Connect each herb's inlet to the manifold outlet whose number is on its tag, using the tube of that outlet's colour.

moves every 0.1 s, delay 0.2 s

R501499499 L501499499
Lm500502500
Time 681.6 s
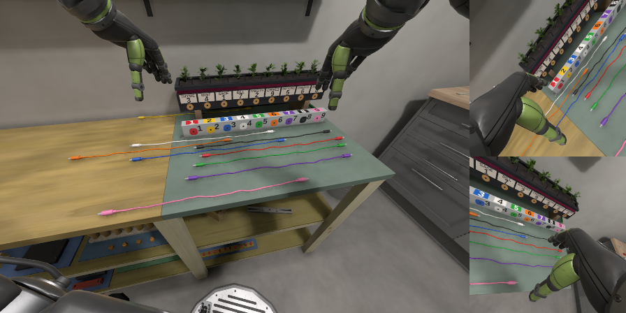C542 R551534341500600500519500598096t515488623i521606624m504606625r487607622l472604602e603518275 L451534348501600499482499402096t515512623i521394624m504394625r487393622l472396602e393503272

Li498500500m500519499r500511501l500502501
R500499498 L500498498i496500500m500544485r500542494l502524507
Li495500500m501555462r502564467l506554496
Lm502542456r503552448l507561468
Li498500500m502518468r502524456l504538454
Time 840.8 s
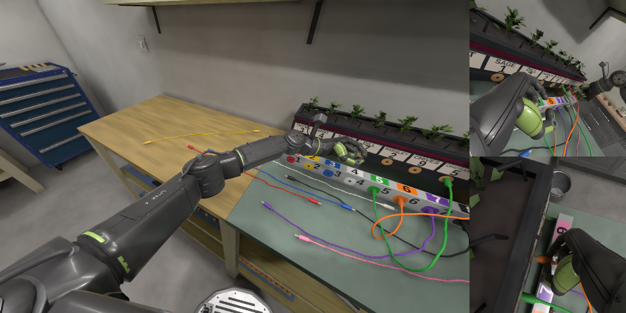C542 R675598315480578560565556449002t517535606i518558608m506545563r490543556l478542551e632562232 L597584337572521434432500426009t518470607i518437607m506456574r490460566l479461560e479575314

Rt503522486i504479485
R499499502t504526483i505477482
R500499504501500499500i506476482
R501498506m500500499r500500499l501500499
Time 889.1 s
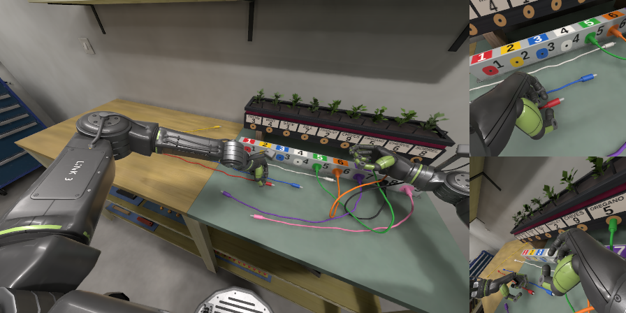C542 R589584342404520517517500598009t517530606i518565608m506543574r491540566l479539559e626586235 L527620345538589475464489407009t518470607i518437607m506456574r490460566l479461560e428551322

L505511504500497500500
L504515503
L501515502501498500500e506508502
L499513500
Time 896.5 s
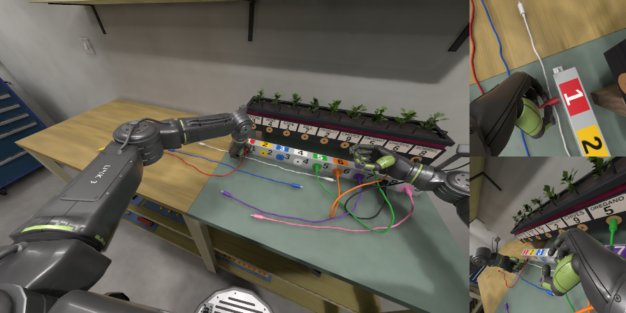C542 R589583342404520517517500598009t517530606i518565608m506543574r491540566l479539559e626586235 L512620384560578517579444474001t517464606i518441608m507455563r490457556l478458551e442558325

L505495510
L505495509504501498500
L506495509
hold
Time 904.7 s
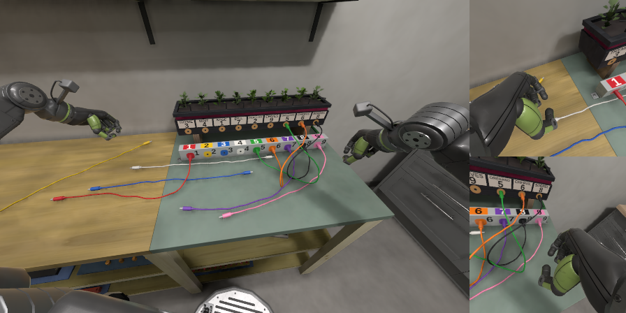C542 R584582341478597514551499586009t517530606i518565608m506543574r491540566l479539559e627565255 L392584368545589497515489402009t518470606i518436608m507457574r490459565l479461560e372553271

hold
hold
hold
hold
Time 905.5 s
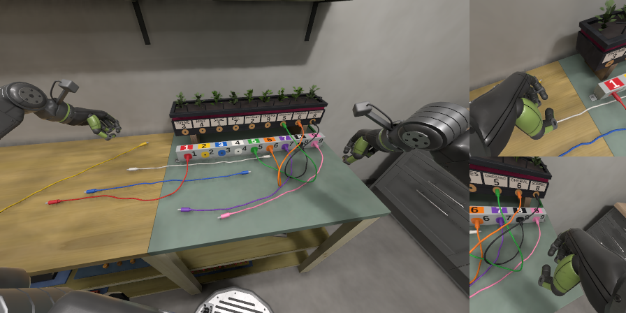C542 R583582341478597514551499586009t517530606i518565608m506543574r491540566l479539559e626565256 L392584368545589497515489402009t518470606i518436608m507457574r490459565l479461560e372553270

L498530495
L497537495
L496542494
L497542493
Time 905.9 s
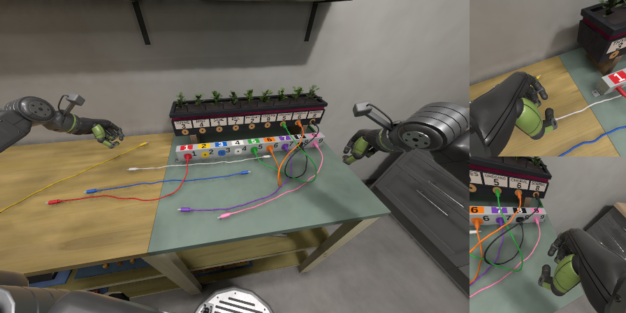C542 R583582341478597514551499586009t517530606i518565608m506543574r491540566l479539559e626565256 L391597366545589497515489402009t518470606i518436608m507457574r490459565l479461560e371554268

L498539494
L497535494
L498527495
L499519497
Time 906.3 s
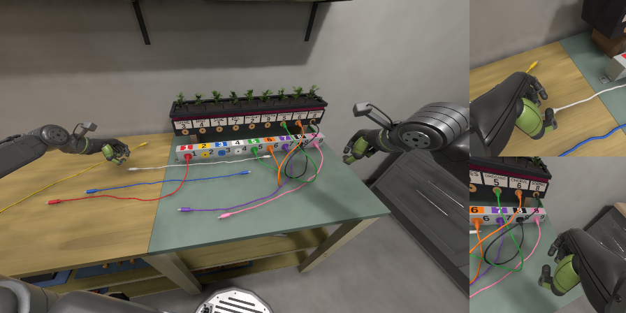C542 R583582341478597514551499586009t517530606i518565608m506543574r491540566l479539559e626565256 L389615364545589497515489402009t518470606i518436608m507457574r490459565l479461560e370556266

L500510498
hold
hold
hold
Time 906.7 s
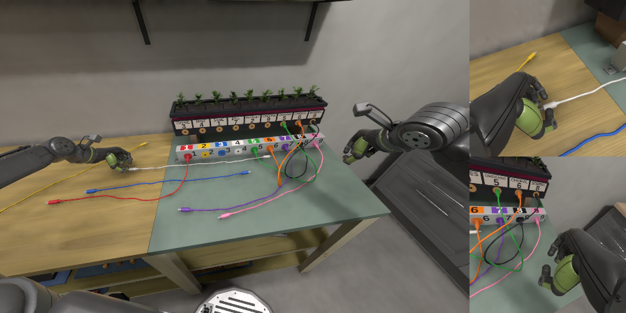C542 R584582341478597514551499586009t517530606i518565608m506543574r491540566l479539559e626565256 L389621363545589497516489402009t518470606i518436608m507457574r490459565l479461560e371556267

L505504502
L509510505501501500500
L508514505
L505515502
L503513499500500500500
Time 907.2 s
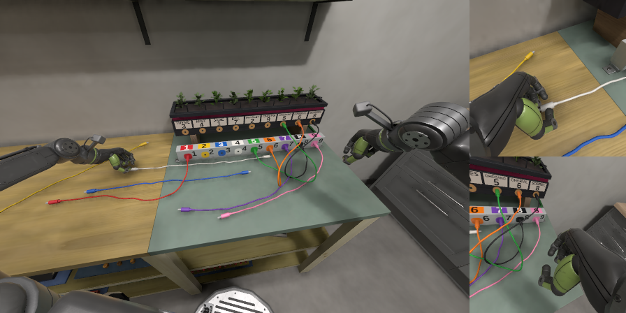C542 R584582341478597514551499586009t517530606i518565608m506543574r491540566l479539559e626565256 L391624365545589498515490402009t518470606i518436608m507457574r490459565l479461560e371557270

L501509499
L500505498
Lm499499502
Lm499499503
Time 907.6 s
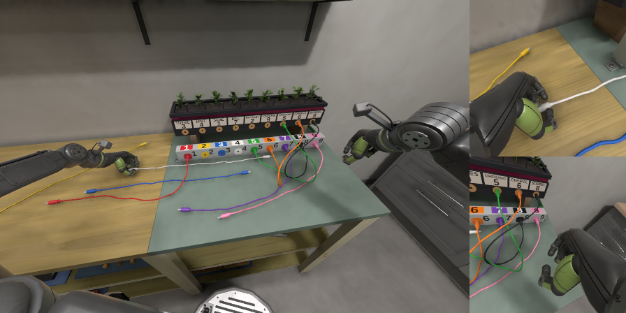C542 R583582341478597514551499586009t517530606i518565608m506543574r491540566l479539559e626565256 L392628366545589498515491402008t518470606i518437607m507457572r490459565l479461560e372558271

hold
Li500499501
Li500504501
L500502497m500500502
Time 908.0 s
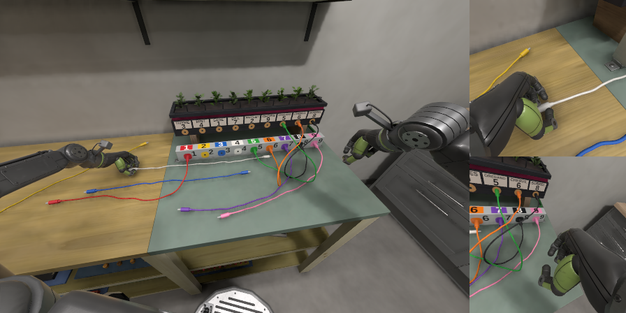C542 R583582341478597514551499586009t517530606i518565608m506543574r491540566l479539559e626565257 L391628366545590498515491402008t518470606i518437607m506457572r490459565l479461560e372558272

L500501497
Li501505500
L501501497i501505500
L501500497i501505500
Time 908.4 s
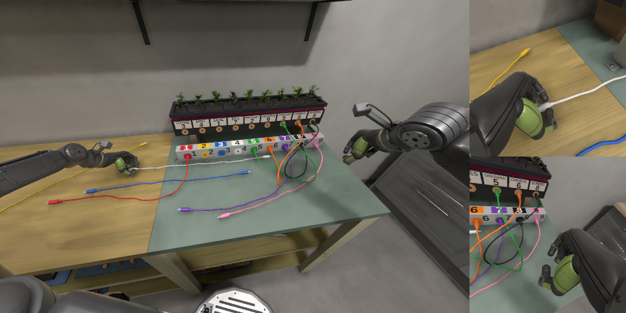C542 R583582341478597514551499586009t517530606i518565608m506543574r491540566l479539559e626565256 L392628366545590498515490402006t518470606i518440608m506457573r490459565l479461560e372558271

L500499497
L500499498t500496499i500502498m500500501l500500499
Lt501493497i501505496m500500498r500500497l501500497
Lt501490496i501508495m500500497
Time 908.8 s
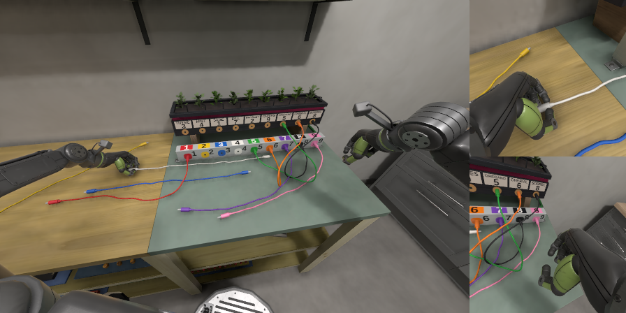C542 R583582341478597514551499586009t517530606i518565608m506543574r491540566l479539559e626565256 L392628365545589498515490402004t518470606i519444608m506457573r490459565l478461560e372558271

Lt500493496i501507496m500500497
L498497498t500495497m500500497r500500497l501500497
L491494497t499498498i501505497m500500497
L480491496m500500497r500500497
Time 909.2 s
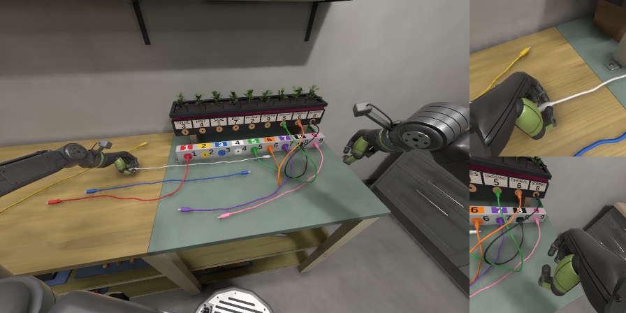C542 R583582341478597514551499586009t517530606i518565608m506543574r491540566l479539559e626565256 L392628365545589497515490402001t518467606i519444608m506457570r490459563l479461557e372558271

L468493494m500500497r500500497l500500498
L462496493m500500497l500500498
L462499493
L467501493m500500497r499499498l500499498
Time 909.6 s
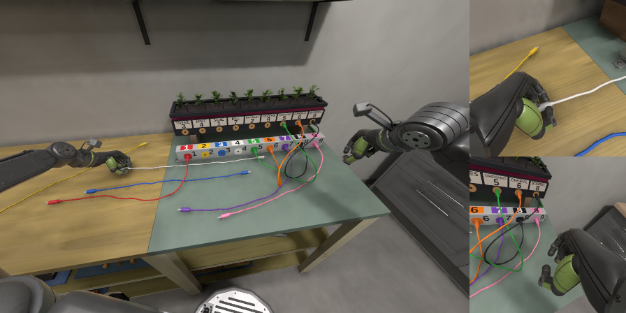C542 R583582341478597514551499586009t517530606i518565608m506543574r491540566l479539559e626565256 L381626363545589497515490402002t518467606i518443608m506456567r491460559l479461554e371558269

L476502495m500499498l500499499
L484503497
L493501498t500498499m500499499r500499499l500499499
hold
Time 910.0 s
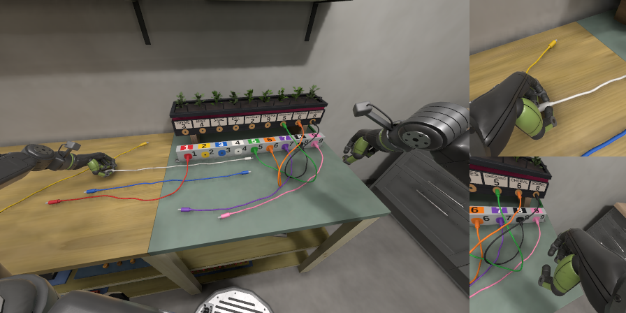C542 R584582341478597514551499586009t517530606i518565608m506543574r491540566l479539559e626565256 L368627361545589498515490402002t518467606i518443608m506456563r490459557l479460552e372559271

hold
Li501505497r500499499l500499500
Lt500499499i501502499
Lt500501500i500499500r500501500l500501500
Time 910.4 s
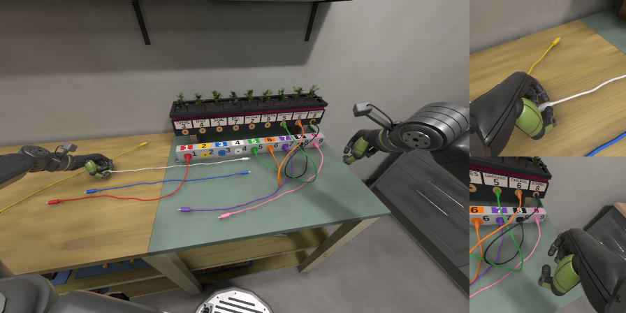C542 R584582341478597514551499586009t517530606i518565608m506543574r491540566l479539559e626565256 L367627361545589498515490402002t518467606i518443608m506455563r490458556l478459551e372559271

Lt500503500i500497500r500501501l500501500
Lt500505500i499496500
hold
Lt500501500i499496500m500501504r500500503l501500501
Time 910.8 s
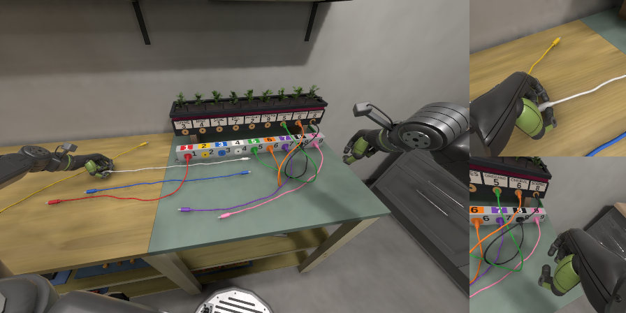C542 R584582341478597514551499586009t517530606i518565608m506543574r491540566l479539559e626565256 L367627361545589497515490402007t518469606i518440608m506455563r490459557l478459551e372559271

Lm500501506r500501504l501501505
Lm500500507r500501503
Lm500500506r500501505
Lm500500505r500500504l500500502
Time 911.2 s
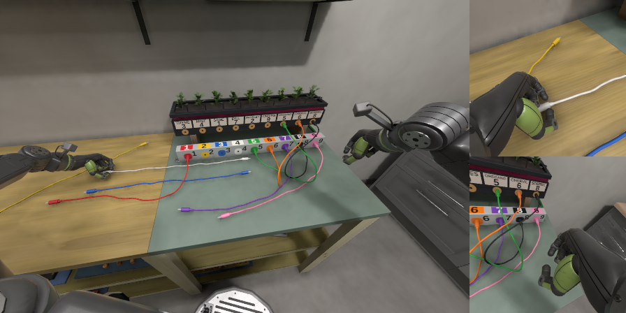C542 R584582341478597514551499586009t517530606i518565608m506543574r491540566l479539559e626565256 L367627361545589497515490402009t518471606i518437608m506456568r490460560l479460555e372559271

Lm500500502r500500504l500500502
Lm500500502
L500493499m500500502r500500502l500500502
L500485499
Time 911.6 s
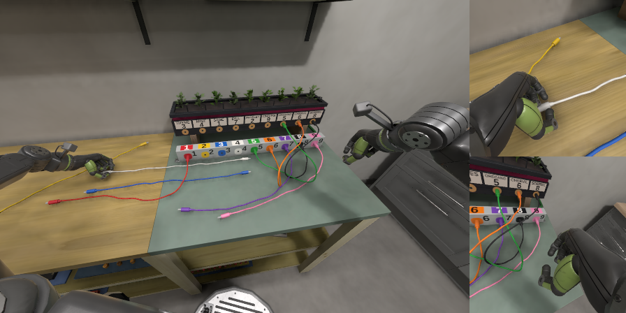C542 R584582341478597514551499586009t517530606i518565608m506543574r491540566l479539559e626565256 L367627361545589497515490402009t518470606i518436608m506456572r490460565l478460557e372559271

L501476499
L501472499l501500501
L500479498
L501491499
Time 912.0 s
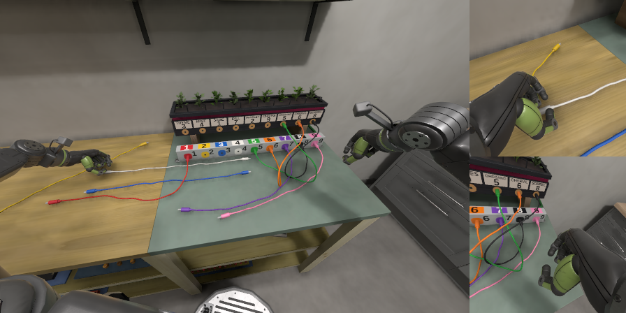C542 R584582341478597514551499586009t517530606i518565608m506543574r491540566l479539559e626565256 L366619361545589498515490402009t518470606i518436608m506456574r490460566l478461559e371557269

hold
hold
R497500504501496506500 L513495498
R493501508501491513500 L526491498
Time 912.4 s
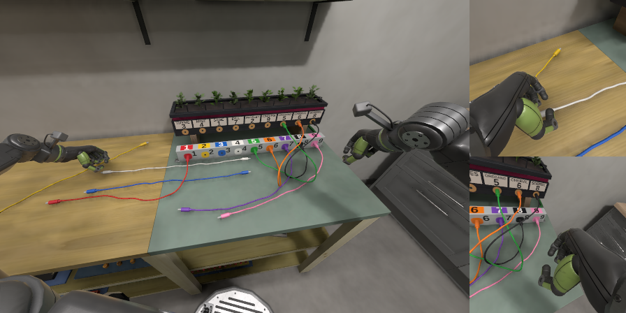C542 R584582341478597514551499586009t517530606i518565608m506543574r491540566l479539559e626565256 L366617361545589498515490402009t518470606i518436608m506456574r490460566l479461559e371557269

R492501509501490515500 L537487502
R492501510502490515500 L542486509
R491501511502490515500 L532487526
R491502511502490515500 L519489541500499500500
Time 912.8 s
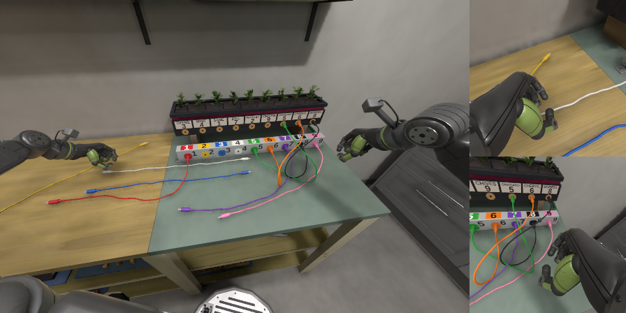C542 R578583346454588509535508593009t517530606i518565608m506543574r491540566l479539559e626568256 L383612365545589498515490402009t518470606i518436608m506456574r490460566l479461559e370556266

R491501511502490515500 L507492545500493500500
R491501511502490515500 L500494541500487500500
R491501510502490515500 L496495537500483500500
R492500509502490515500 L494496536500482500500
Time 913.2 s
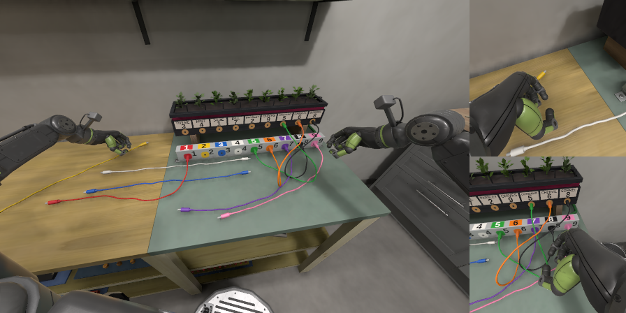C542 R573584350437578503519512597009t517530606i518565608m506543574r491540566l479539559e624572257 L385610381545589501524489404009t518470606i518436608m506456574r490460566l479461559e377558281

R491501510502490515500 L494499535501481500500e520499531
R491502511502490515500 L495503535501481501500e523499531
R491502511501490515500 L496511531500481501500e524502528
R491503510501490515500 L497519523500483501500e522507524
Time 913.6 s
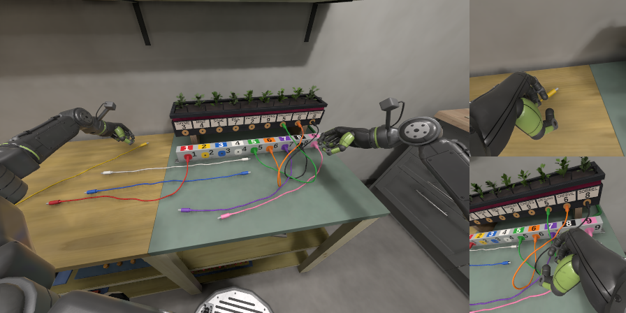C542 R569585355421561494501511599009t517530606i518565608m506543574r491540566l479539559e620579262 L382611398543589514550489414009t518470606i518436608m506456574r490460566l479461559e385559295

R490499510502490515500 L497521512501490500500
R490499510502490515500 L499521502501496500500
R490502509501490514500 L500514498
R490501510501490514500
